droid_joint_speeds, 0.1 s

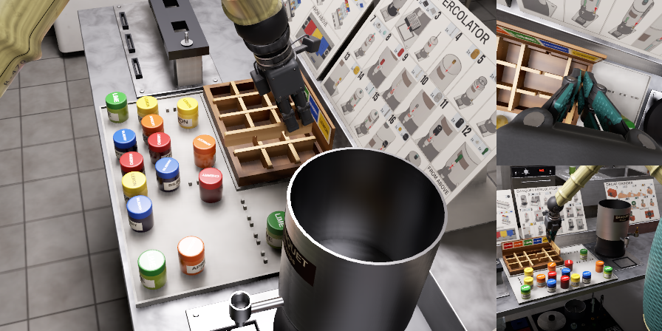R joints 133 -4 20 95 -50 -32 78, 840 -38 133, 32 -13 -94, -36 -93 0, 7. Torso joints 599. Camera 232 -666 842, 45 56 -69, 80 -60 2

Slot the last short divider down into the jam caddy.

[-0.23, -0.15, 0.15, -0.49, 0.13, -0.27, -0.09, 1.00, -0.001]
